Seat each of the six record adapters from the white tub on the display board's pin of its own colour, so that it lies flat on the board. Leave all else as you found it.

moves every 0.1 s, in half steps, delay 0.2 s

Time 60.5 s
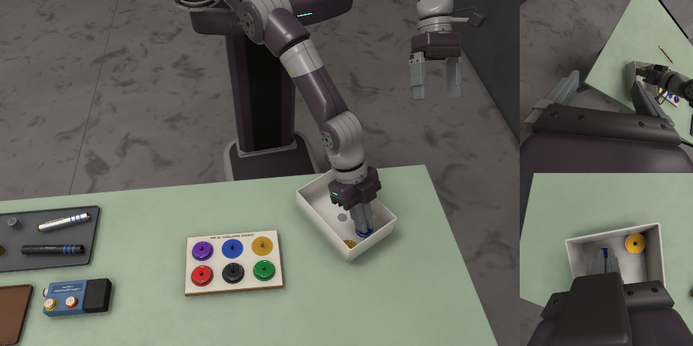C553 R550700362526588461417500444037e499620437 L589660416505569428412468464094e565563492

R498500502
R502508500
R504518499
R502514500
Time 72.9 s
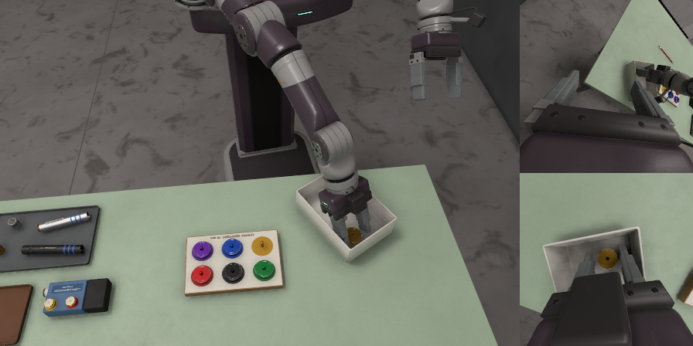C553 R545702358526589462417500444048e496625435 L589660416505569428412468464094e565563493

hold
R498498502
R498498502498500500477
hold
hold
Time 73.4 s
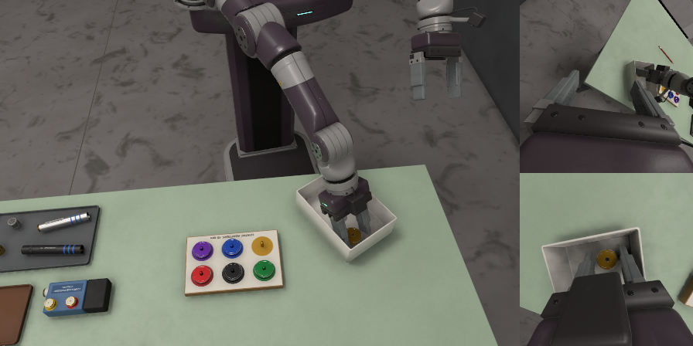C553 R545702358526589461417500444047e496625435 L589660416505569428412468464094e565563493

hold
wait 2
R497482503
R498462502
R507434503
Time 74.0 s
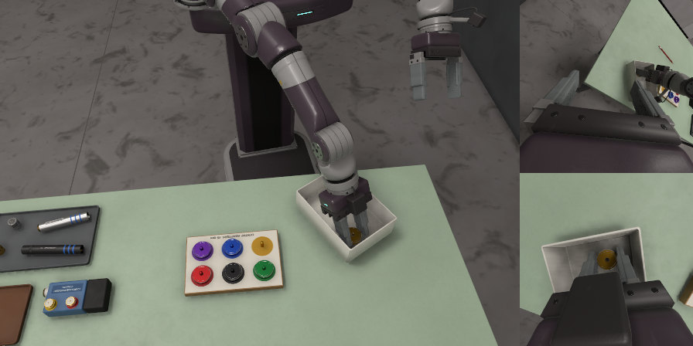C553 R545702358526588461417500444037e496623435 L589660416505569428412468464094e565563493

R505418505502502500500
R471430500
R433458495500502500500
R406484491500504500500
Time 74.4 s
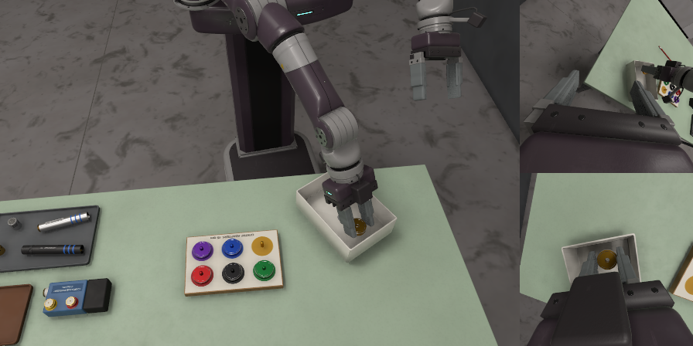C553 R545688358526588461417500445037e495609435 L589660416504569428412468464094e565563493

R397500489502506500500
R395510489502506500500
R397514490500506502500
R399516490500506502500
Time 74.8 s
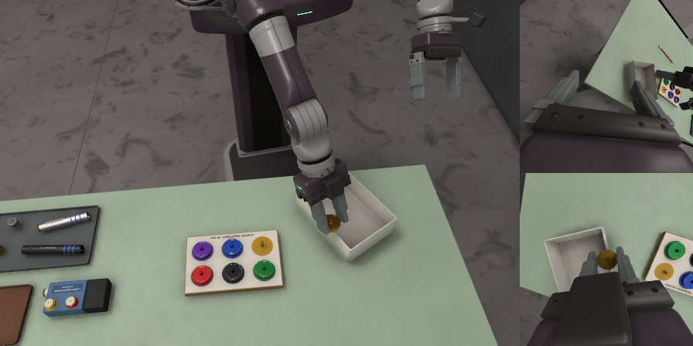C553 R526686355525588460415501447037e485599432 L589660416504569428412468464094e565563493

R401516490
R414518491500502500500
R429520494
R450518497
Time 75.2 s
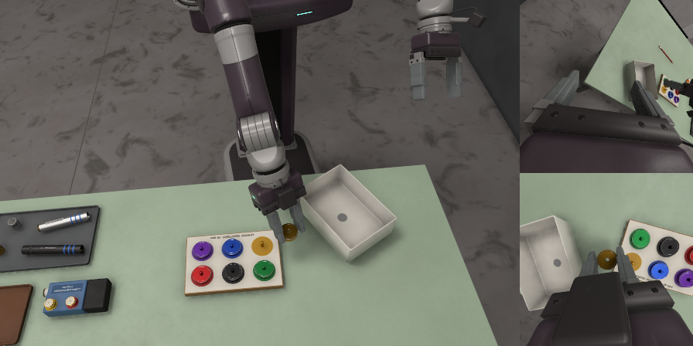C553 R505690352523588460413500450037e474599429 L589660416504569428412468464094e565563493

R471514500
R488506501
hold
R498498502
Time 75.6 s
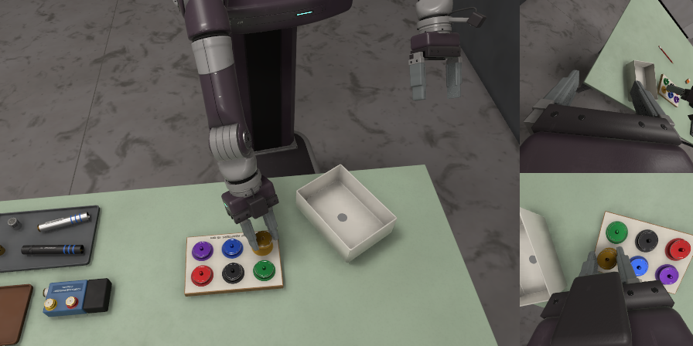C553 R495694351523588460413500450037e470601428 L589660416505569428412468464094e565563493

hold
hold
hold
hold
R500498502
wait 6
R500498502500500500509
R501500504
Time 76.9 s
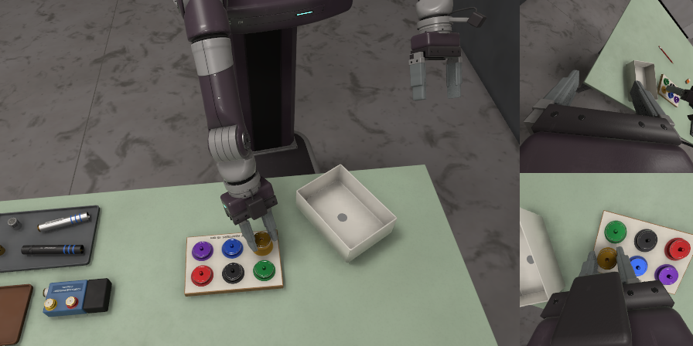C553 R495694351523588459413500451037e470601428 L589660416505569428412468464094e565563493

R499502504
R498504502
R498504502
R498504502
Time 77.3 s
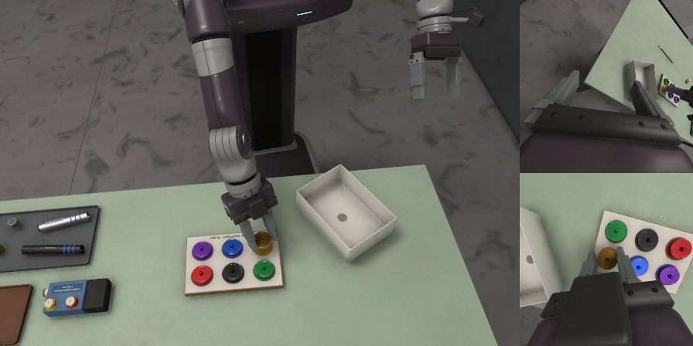C553 R495695351523589460413500451037e470601428 L589660416505569428412468464094e565563493

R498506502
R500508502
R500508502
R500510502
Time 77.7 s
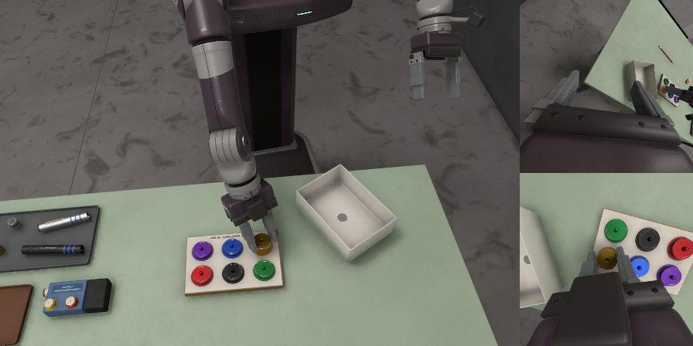C553 R495697351523589460413500451038e470603428 L589660416505569428412468464094e565563493

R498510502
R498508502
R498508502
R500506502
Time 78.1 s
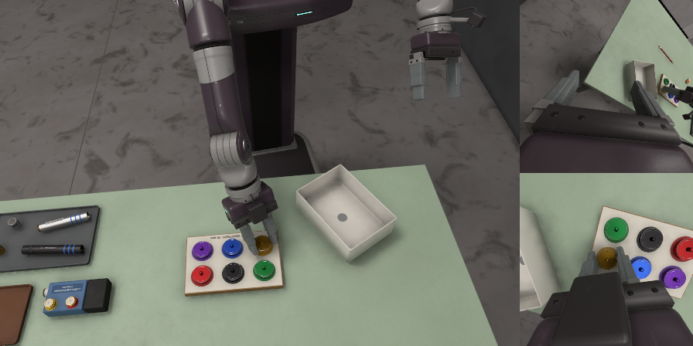C553 R495699351523589460413500450038e470605428 L589660416505569428412468464094e565563493

hold
hold
hold
R498500502500500500510
R498500502500500500509
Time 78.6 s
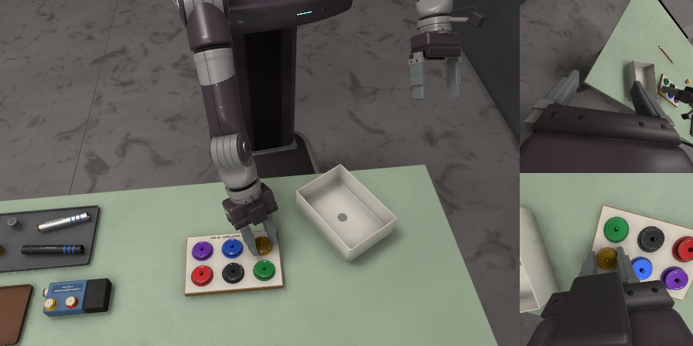C553 R495700351523588459413500451038e470605427 L589660416505569428412468464094e565563493

hold
hold
R498490502
R500474502
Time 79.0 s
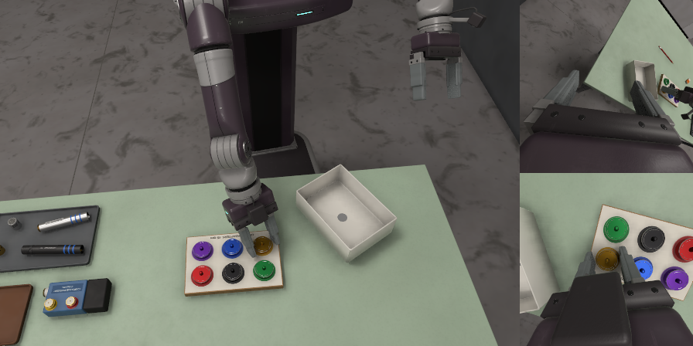C553 R495700351523588459413500451047e470605427 L589660416505569428412468464094e565563493

R497450507
R492424512
R484416528500500500540
R472422549500500500540
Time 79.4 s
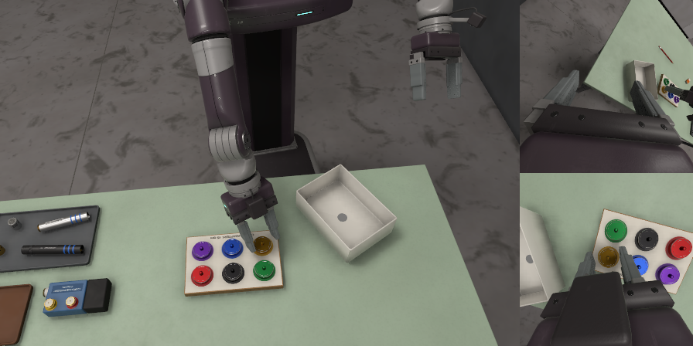C553 R495690352523588459413500451047e470596429 L589660416505569428412468464094e565563493

R465440561502500500539
R465456563
R471472554
R478484538
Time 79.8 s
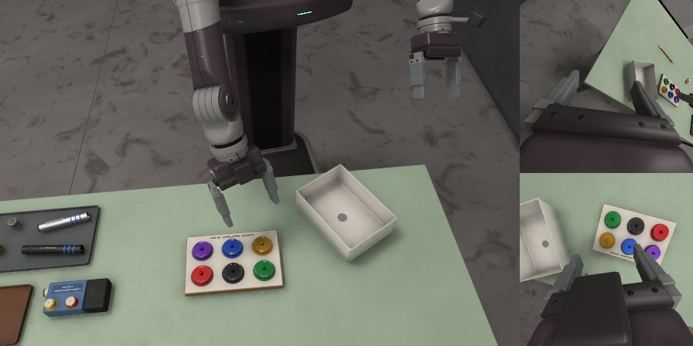C553 R489677364523588459413500451094e466580438 L589660417504569428412468464094e565563493

R486492522
hold
hold
hold
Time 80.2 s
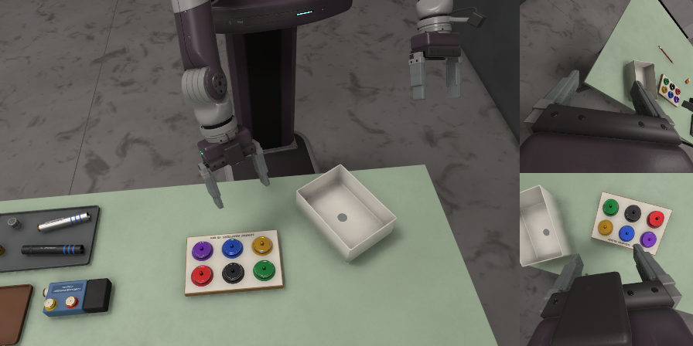C553 R485675368523588459413500451094e464576441 L589660416505569428412468464094e565563492

hold
hold
hold
hold
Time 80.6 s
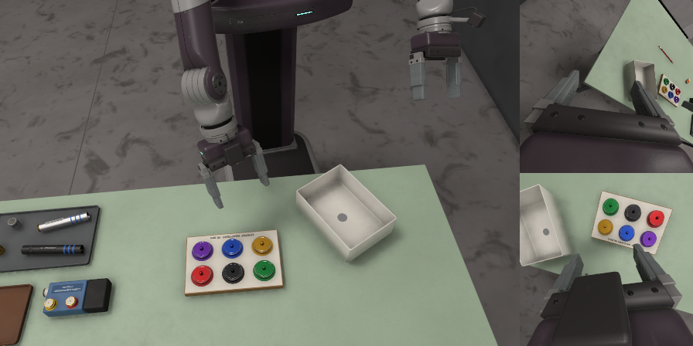C553 R485675369523589460413500451094e464576441 L589660416505569428412468464094e565563493

hold
hold
hold
hold
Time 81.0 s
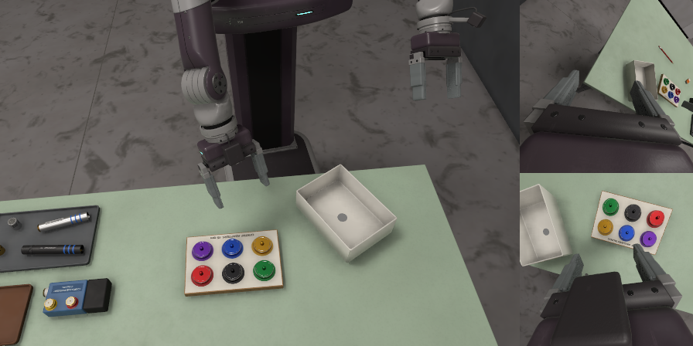C553 R485675369523589460413500451094e464576441 L589660416505569428412468464094e565563492

done
